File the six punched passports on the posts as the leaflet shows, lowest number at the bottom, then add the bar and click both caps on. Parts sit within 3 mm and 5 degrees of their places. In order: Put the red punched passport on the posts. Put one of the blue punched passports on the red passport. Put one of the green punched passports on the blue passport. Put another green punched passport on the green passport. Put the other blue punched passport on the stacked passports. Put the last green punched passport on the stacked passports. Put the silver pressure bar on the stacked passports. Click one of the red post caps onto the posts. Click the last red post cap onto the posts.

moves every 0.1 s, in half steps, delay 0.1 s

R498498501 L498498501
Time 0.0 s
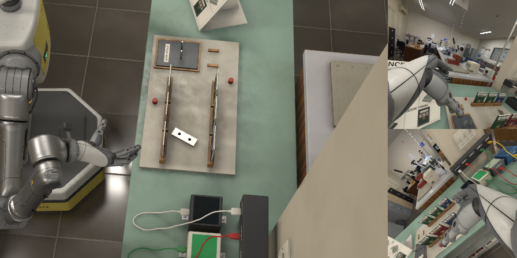C562 R474884443549537579576526440103t509490633i525612635m507613635r489613631e391935401 L514882601525551418406533492104t509510633i525388635m507387635r489387631e431927686

R498494501 L498494501
R498482501e502484499 L498482501e500484500
R496466501e500468500 L497466503e500468500
R496450501e501452497 L497450503e502454499
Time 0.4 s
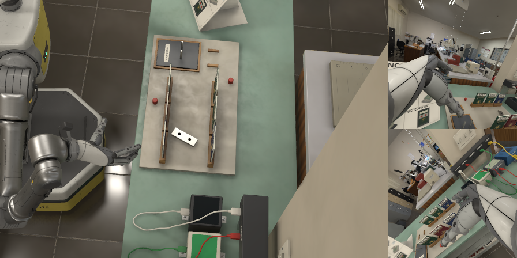C562 R475881443549537579576526440103t509490633i525612635m507613635r489613631e391931401 L514878601525551418406532492104t509510633i525388635m507387635r489387631e431923686

R496444501e505446496 L496446501e504450500
R498446501e505448496 L498446501e504450500
R498454501e502454499 L498454501e502456499
R499458503e500458500 L498458501e500460500
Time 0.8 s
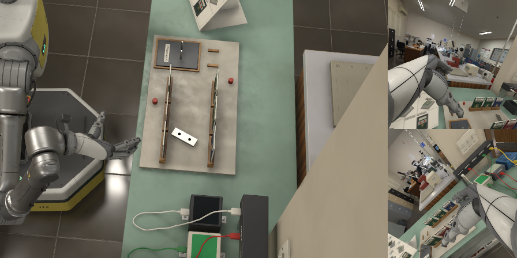C562 R474870443549537579575526440103t509490633i525612635m507613635r489613631e391921400 L514868601525551418406532492104t509510633i525388635m507387635r489387631e432913686

R497456503e500458500 L496458501e499460498
R496456501e500458500 L496456501e499458498
R496458501e499460503 L496458501e499460498
R498468501e496470506 L498470501e495468498
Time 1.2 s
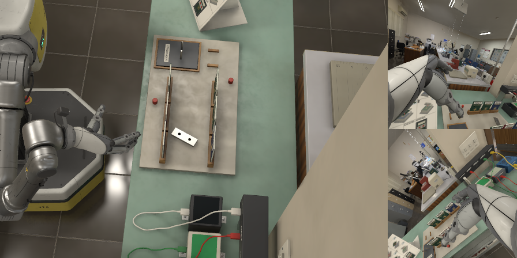C562 R474862443549537579576526440103t509490633i525612635m507613635r489613631e391912400 L514859601525551418406532492104t509510633i525388635m507387635r489387631e432904686

L498486501
hold
hold
hold
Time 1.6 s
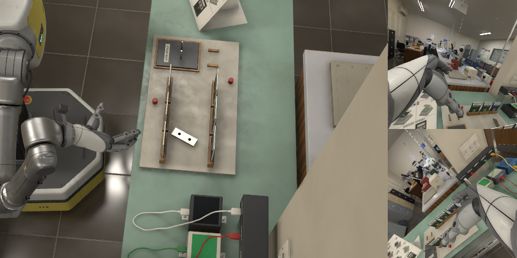C562 R474860443549537579576526440103t509490633i525612635m507613635r489613631e391910401 L514858601525551418406532492104t509510633i525388635m507387635r489387631e431903686

hold
B500499499
B500492494
B501480485
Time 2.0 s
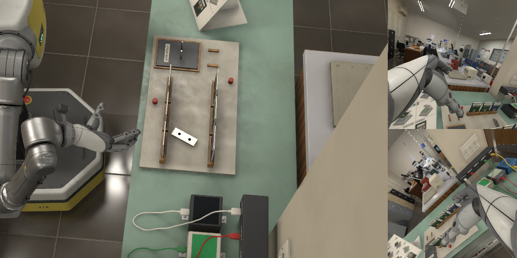C562 R474860443550537578575526439103t509490633i525612635m507613635r489613631e390910400 L514858600524551417406532492104t509510633i525388635m507387635r489387631e432902684

B502465474
B502453464
B501443457
B501438453
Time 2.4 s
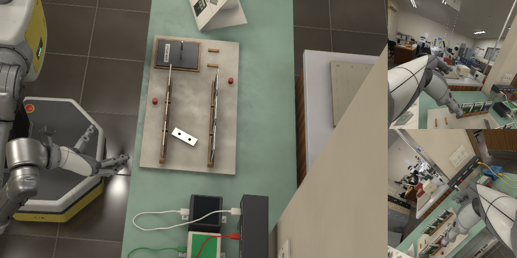C562 R463860410558537572568527432103t509490633i525612635m507613635r489613631e377911382 L521858562515551415405532503104t509510633i525388635m507387635r489387631e446902660

B501437452
B501440454
B501448459
B501458467
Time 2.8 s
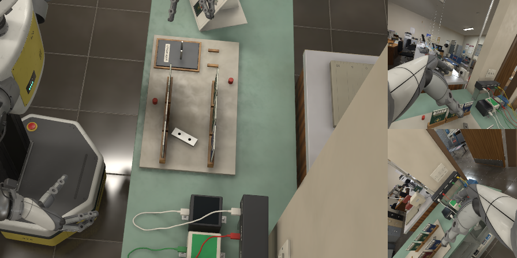C562 R448860379566537565560527424103t509490633i525612635m507613635r489613631e357910358 L522858523505551414406532514104t509510633i525388635m507387635r489387631e461902626

B501472478
B501486490
hold
hold
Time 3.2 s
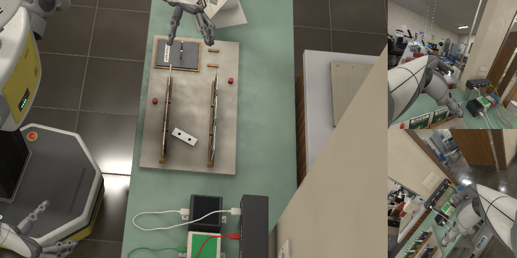C562 R442860369569537563557526422103t509490633i525612635m507613635r489613631e350910351 L522858510502551414407532517104t509510633i525388635m507387635r489387631e464903615

hold
hold
hold
hold
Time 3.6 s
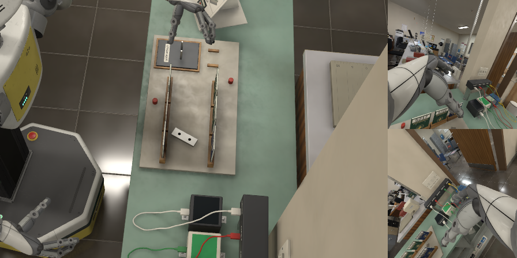C562 R442860369569537563557526422103t509490633i525612635m507613635r489613631e350910351 L522858510502551414407532517104t509510633i525388635m507387635r489387631e465902615

hold
hold
hold
hold
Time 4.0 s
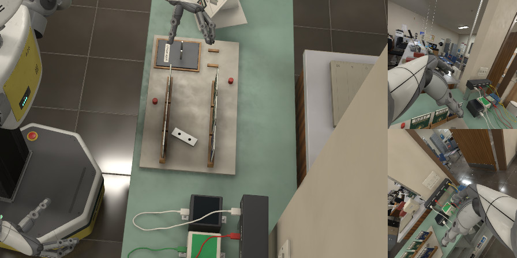C562 R442860370569537563557526422103t509490633i525612635m507613635r489613631e350910351 L522858511502551414407532517104t509510633i525388635m507387635r489387631e465902615

E507500
E528500
E561500
E594499
E619499
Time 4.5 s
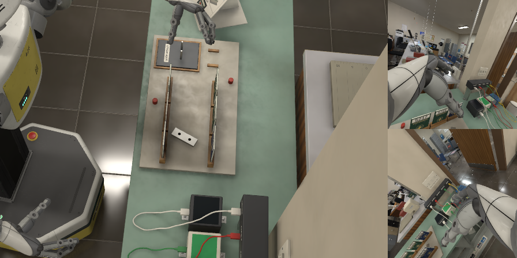C562 R442860369569537563557526422103t509490633i525612635m507613635r489613631e350910351 L522858511502551414407532517104t509510633i525388635m507387635r489387631e465902615

E627499
E617500
E590500
E554500
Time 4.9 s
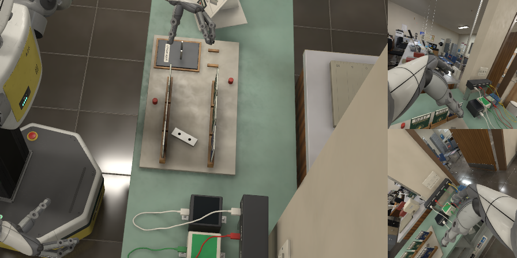C562 R442860369569537563557526422103t509490633i525612635m507613635r489613631e350910351 L522858511502551414407532517104t509510633i525388635m507387635r489387631e465902615

hold
hold
hold
hold
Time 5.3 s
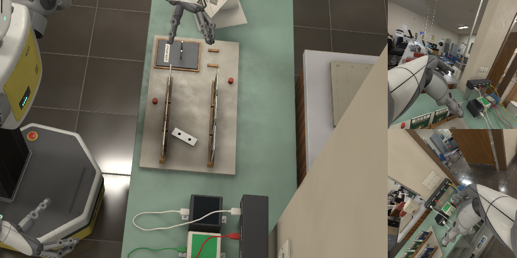C562 R442860369569537563557526422103t509490633i525612635m507613635r489613631e350910351 L522858511502551414407532517104t509510633i525388635m507387635r489387631e465902615

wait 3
Lr500504501
Lr499525498
Li501500500r499561478
Lr500563450
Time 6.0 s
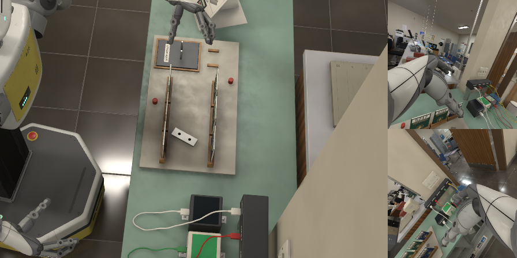C562 R442860369569537563557526422103t509490633i525612635m507613635r489613631e350910351 L522858511502551414407532517104t509510633i525388635m507387635r487435620e465902615

Lr502538445
Lr502509463
Lr501501489
Lr500500496
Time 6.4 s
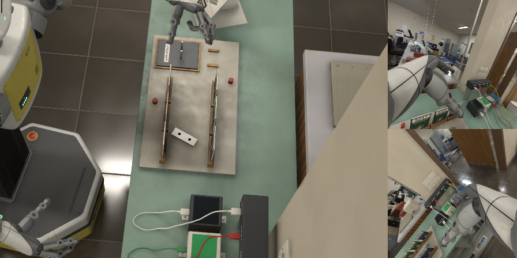C562 R442860369569537563557526422103t509490633i525612635m507613635r489613631e350910351 L522858511502551414407532517104t509510633i526388635m507387635r489457573e465902615

hold
L500494500500500498500
L502488498499500492500
L507478497498502484500e504494501
L509468495498502473500e504490503
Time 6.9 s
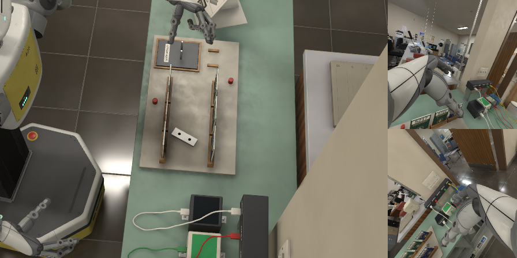C562 R442860369569537563557526422103t509490633i525612635m507613635r489613631e350910351 L523856510504551414408536517104t509510633i526388635m507387635r489457571e466902614

L511456494497502465500e508486499
L511446492496502457500e511488495
L510436489497502449500e515484494
L508428487496504441500e515482494
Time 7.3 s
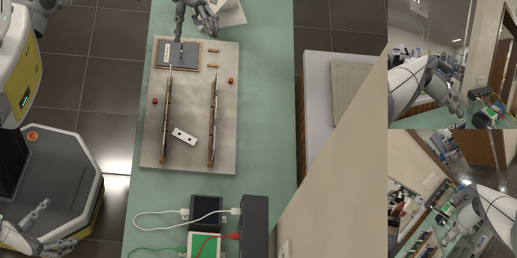C562 R442860370569537563557526422103t509490633i525612635m507613635r489613631e350910351 L527845508517546413424563518104t509510633i526388635m506387635r489457571e468898614

L500424486498504433500e515482494
L492420485501504423500e517478492
L481420481502504413500e520472491
L469422477505504408500e519472493
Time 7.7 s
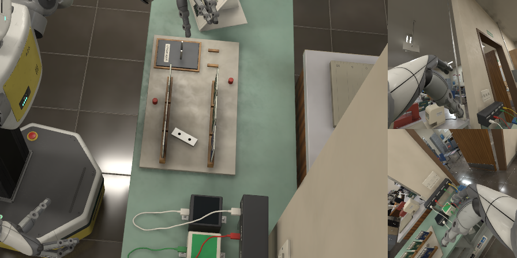C562 R442860370569537563557526422103t509490633i525612635m507613635r489613631e350910351 L527828504536533413467592521104t509510633i526388635m506387635r489457571e471892614

L453430473506504400500e520470491
L440442469509506394500
L426460465512510391500
L416480466515514385500
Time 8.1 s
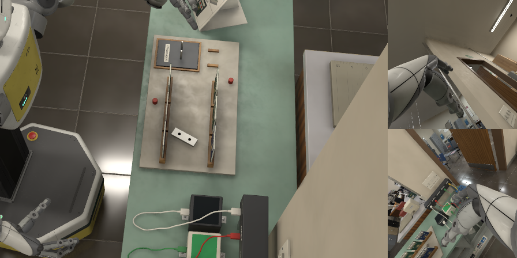C562 R442860369569537563557526422103t509490633i525612635m507613635r489613631e350910351 L518817499548511413528592527104t509510633i526388635m506387635r489457571e474885612

L410506465517518383500
L406534466521522382500
L406564468525528382500
L407598472531538383500
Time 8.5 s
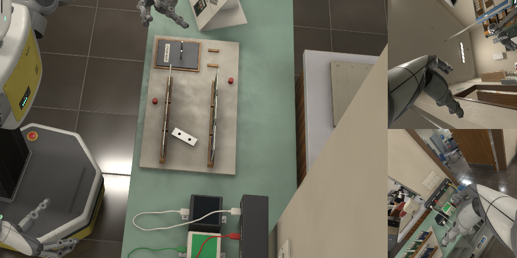C562 R442860369569537563557526422103t509490633i525612635m507613635r489613631e350910351 L499819491536486408588537528104t509510633i526388635m506387635r489457571e477876612

L413638475543548385500
L426674483558556391500e528418474
L446688496568556405500e527400469
L467678516572550423500e526402463
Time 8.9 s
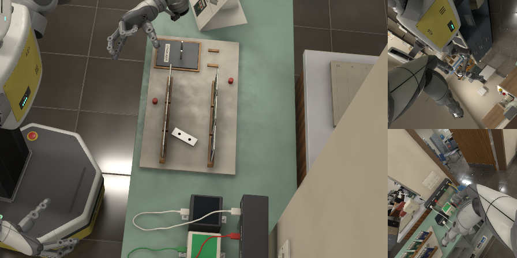C562 R442860370569537563557526422103t509490633i525612635m507613635r489613631e350910351 L480855486491509401586451487104t509510633i526387635m506387635r489457571e481862608

L487656536572542438500e522406459
L504638559572538446500e516406460
L521620580572534452500e507406465
L535596596569530455500e501412466
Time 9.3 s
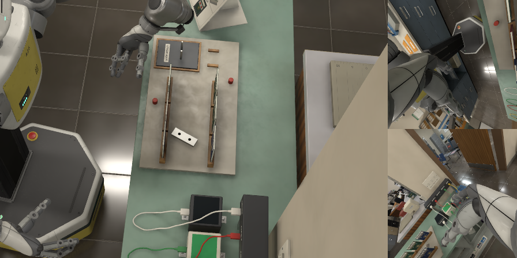C562 R442860369569537563557526422103t509490633i525612635m507613635r489613631e350910351 L479884495479554418556438445104t509510633i526387635m506387635r489457571e483844602

L543572607567526459500e497420467
L546552612566524463500e494426471
L546532612561522468500e490428474
L543516605554522474500e487436478
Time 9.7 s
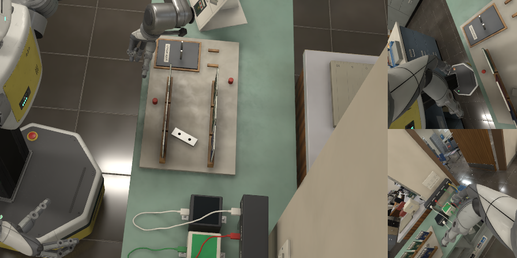C562 R442860369569537563557526422103t509490633i525612635m507613635r489613631e350910351 L490900522487590459525463411104t509510633i526387635m506387635r489457571e481829598

L537504596545522480500e484442482
L528498583538524485500e486452484
L520494572534524491500e488460486
L514494559527522496500e490468486
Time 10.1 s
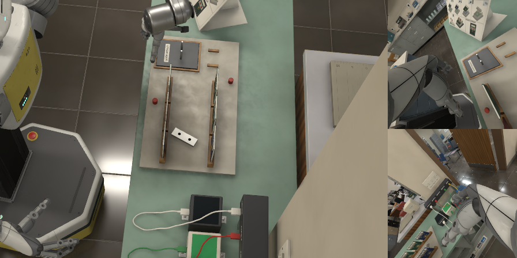C562 R442860369569537563557526422103t509490633i525612635m507613635r489613631e350910351 L497901541493599486506487401104t509510633i526387635m506387635r489457571e477819596

L509494548520520501500e492474489
L505494535516516502500e493480491
L503496525512512502500e497486492
L500496516e497490493
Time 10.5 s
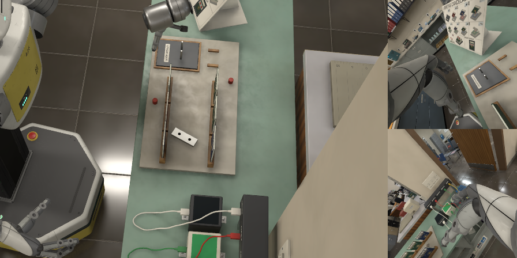C562 R442860369569537563557526422103t509490633i525612635m507613635r489613631e350910351 L499900549491600499495499400104t509510633i526388635m506387635r489457571e475814595

L499498508e501496496
Le503502496
hold
hold
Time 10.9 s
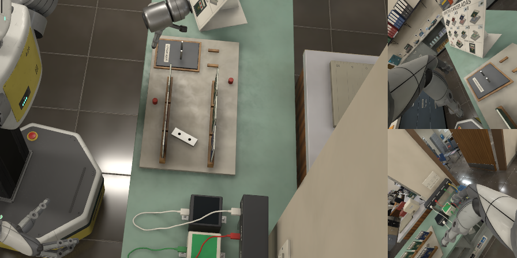C562 R442860369569537563557526422103t509490633i525612635m507613635r489613631e350910351 L499900550491600500494500400104t509510633i526388635m506387635r489457571e474814595

hold
L498498502500502500500
L497500495501502496500t501495501i500504501m500503500
L499504482500500488500i500505501m500505500
L497510463499500480500m501500500
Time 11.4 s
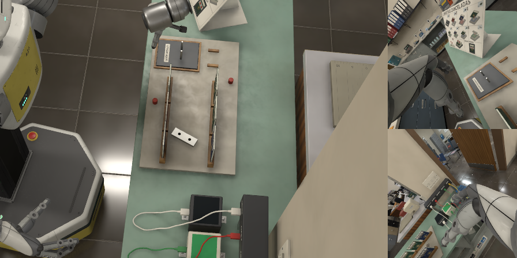C562 R442860370569537563557526422103t509490633i525612635m507613635r489613631e350910351 L499900548494600501493500400099t509506634i526391636m506390635r489457571e475813594

L498516447498500471500t500491502i500503501m500504501r500500499
L497518435497500467500t500501500i500499500m500501500r501500500
L498520431497500463500t500497500i500501500m500503500r501500500
L496520431497500463500t500488501i499506501m500506500r500499498
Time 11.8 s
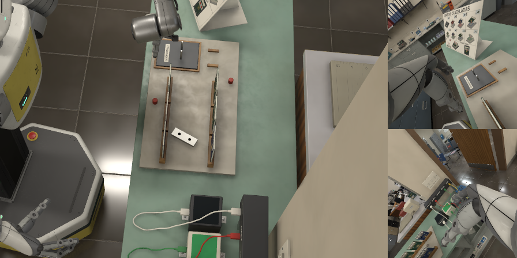C562 R442860369569537563557526422103t509490633i525612635m507613635r489613631e350910351 L500903537513599499493500400094t510503635i526393636m507392636r490457571e482812581

L496520431497500463500t500475501i499512502m500511500r500500497e535496400
L498520433497500463500t499506499i500498499m500499500r499500501e530500393
L498520433497500463500e528506389
L498522431497500463500e525516384
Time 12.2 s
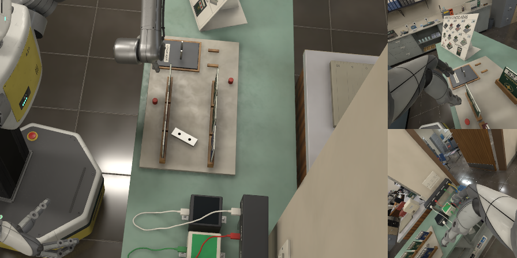C562 R442860369569537563557526422103t509490633i525612635m507613635r489613631e350910351 L501908523539592498494501400080t511494636i525398637m507397636r489457570e488813559

L498522431497500463500r500500501e521524380
L498524431497500463500e513528379
L498522431495502463500e506532378
L498522433497502463500e494528374
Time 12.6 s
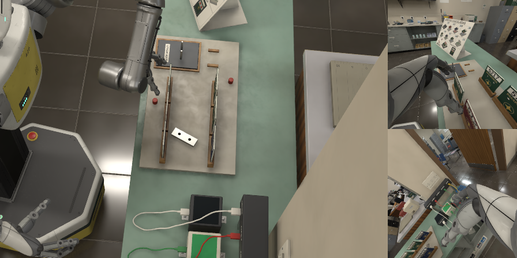C562 R442860369569537563557526422103t509490633i525612635m507613635r489613631e350910351 L502913506564576497494501400096t509505634i526393635m507393636r489457572e491818534

L499522437497500465500e478520370
L500520445498500469500e474520387
L498512459497500477500
L497508475498500486500
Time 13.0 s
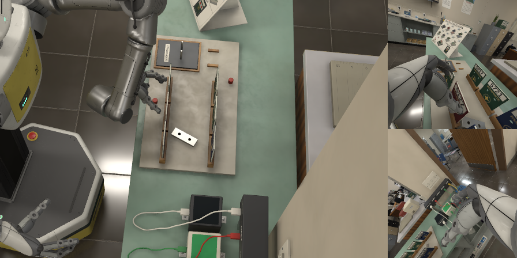C562 R442860369569537563557526422103t509490633i525612635m507613635r489613631e350910351 L502916494579561496494501400096t509505634i526393635m507393636r489457572e487823512

hold
hold
hold
hold
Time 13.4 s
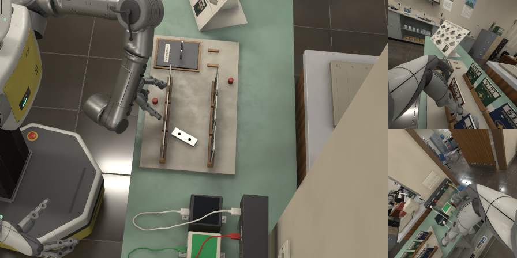C562 R442860370569537563557526422103t509490633i525612635m507613635r489613631e350910351 L503916493581559496494501400096t509505634i526393635m507393636r489457572e486824510

hold
hold
L497498504
hold
hold
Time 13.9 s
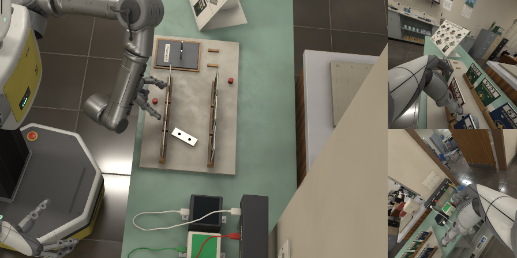C562 R442860369569537563557526422103t509490633i525612635m507613635r489613631e350910351 L502916493581559496494501400096t509505634i526393635m507393636r489457572e486824510

hold
L506508501
L514520500
L520526501
L520526503
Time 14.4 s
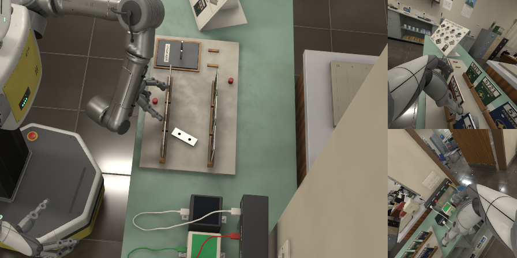C562 R442860369569537563557526422103t509490633i525612635m507613635r489613631e350910351 L505920492581559496494501400096t509505634i526393635m507393636r489457572e487826509

L516524502
L512520502498502500500
L506510501
hold
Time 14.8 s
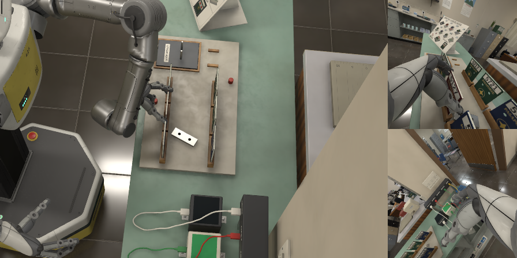C562 R442860369569537563557526422103t509490633i525612635m507613635r489613631e350910351 L508924492581558495494500400096t509505634i526393635m507393636r489457572e489830509

hold
Li500502500m500501500
Lt501497500i500505500m500504500
hold
Lt501497500i500505500m500504500
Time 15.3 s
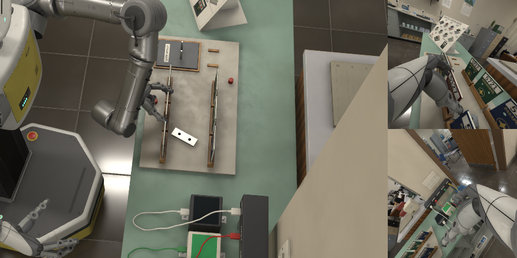C562 R442860369569537563557526422103t509490633i525612635m507613635r489613631e350910351 L508924492581559495493500400089t510502634i526398635m507397636r489457572e489830509

Lt501497500i500505500m500505500
Lt501497500i500505500
Lt500499500i500505500m500505500
Lt500498500i500501500m500501500
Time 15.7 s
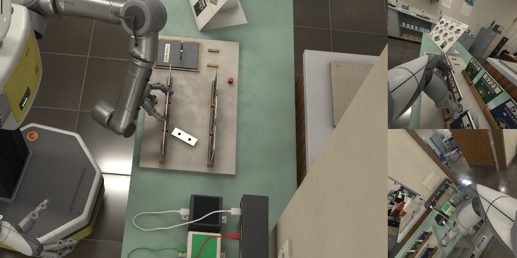C562 R442860369569537563557526422103t509490633i525612635m507613635r489613631e350910351 L508924492581559495493500400084t510502634i526403635m507400636r489457572e489830509

Lt500493501i500501500m500502500r500500498
Lt500487501i500503500m500504499r500500497
Lt500486501i500505500m500505499r500500497
L497486504t500487501i499506501m500507500r500500497
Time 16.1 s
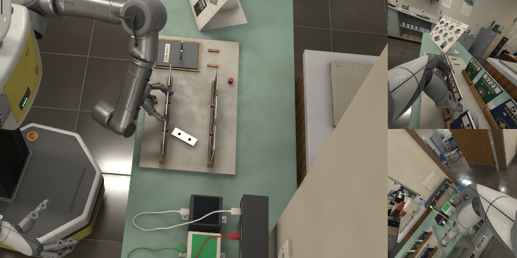C562 R442860369569537563557526422103t509490633i525612635m507613635r489613631e350910351 L508924492581559495493500400082t510500634i526402635m507400635r489457569e489830509

L497470504t500487501i499506501m500508500r500500497
L500448502t500487501r500500497
L499432504500500502500t500487501r500499497
L501418510502500514500t500487501r500499497
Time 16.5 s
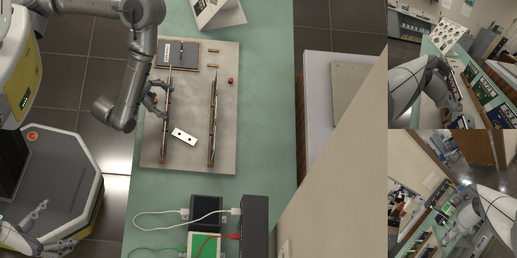C562 R442860369569537563557526422103t509490633i525612635m507613635r489613631e350910351 L508915492580559494493500400082t510500634i525403636m507400635r489456565e487822513

L506410515502500529500t500487501r500499497
L509404520501498535500t500487501m500507500r500499497
L509404522501500536500t500487501
L509406522503500537500t500487501r500499498
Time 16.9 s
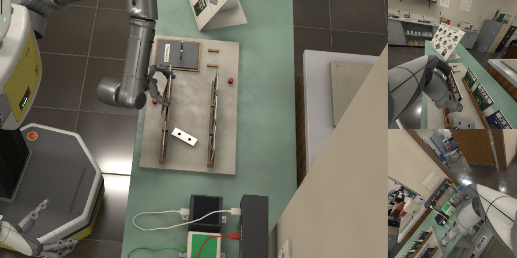C562 R442860370569537563557526422103t509490633i525612635m507613635r489613631e350910351 L509894496563578496493500400082t510500634i525403636m507400635r489455561e484806533

L511414524503500537500t500487501r500499499e478456584
L514434530503500537500t500487501r500499499
L516456541503500537500t500487501
L519488551502500539500t500487501
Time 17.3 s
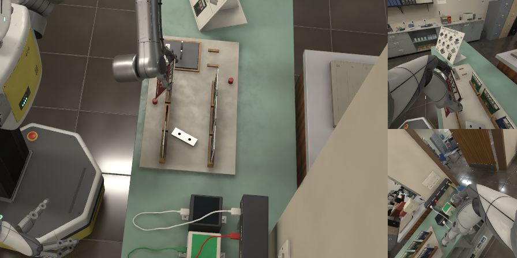C562 R442860369569537563557526422103t509490633i525612635m507613635r489613631e350910351 L511883501543590497494500400082t510500634i525403636m507400635r489454560e481800550

L521514562502500539500t500487501
L524536568503500537500t500487501
L526548574501500536500t500487501
L526554574501500536500t500487501
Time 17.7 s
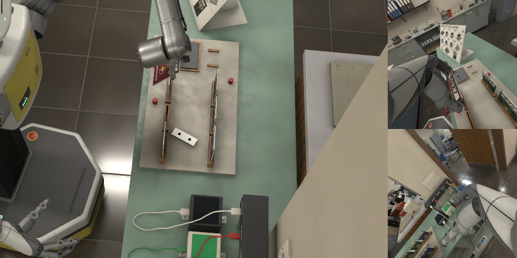C562 R442860369569537563557526422103t509490633i525612635m507613635r489613631e350910351 L516891516513599499494500400082t510500634i525403636m507400635r489454560e484807563

L525554576503500537500t500487501i500505500e518544545
L526554574503500535500t500487501e517544537
L526556574503500537500t500487501e516546533
L525556576503500537500t500487500
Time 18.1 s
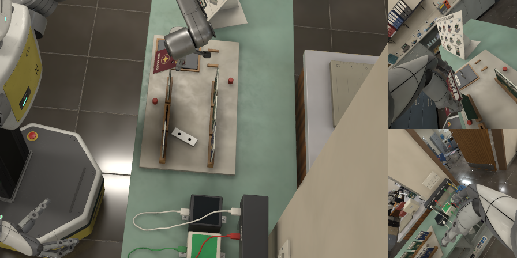C562 R442860369569537563557526422103t509490633i525612635m507613635r489613631e350910351 L520903531486599501494500400082t510500634i526403635m507400635r489454560e487817572

L525556576503500537500t500487500
L524556574501500535500t500487501
L524558574501500535500t500487501
L524562572503500537500t500486501
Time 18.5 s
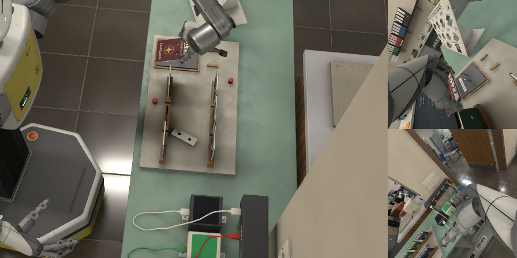C562 R442860369569537563557526422103t509490633i525612635m507613635r489613631e350910351 L524913544464593502494500400082t510500634i526403635m507400635r489454560e491828577

L523566568503502537500t500486501
L522568560503502535500t500487501
L517568553504500531500t500487501
L511558536501500520500t500487501
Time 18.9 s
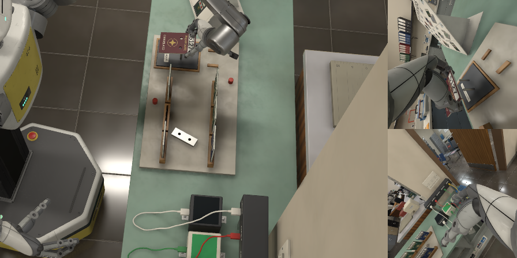C562 R442860369569537563557526422103t509490633i525612635m507613635r489613631e350910351 L528928558439579504494500400082t510500634i526403635m507400635r489454560e496842575

L503544521501502510500t500487501
L499524508t500487501
Lt500487501
Lt500487501
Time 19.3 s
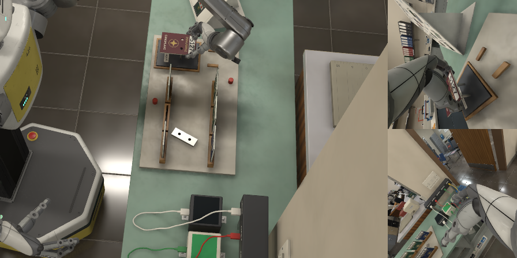C562 R442860369569537563557526422103t509490633i525612635m507613635r489613631e350910351 L528932559437577504493500400082t510500634i526403635m507400635r489454560e498847573

Lt500487501
L500500502t500487501
L500506502500498502500t500487501
L499512504t500487501
L499518504t500487501
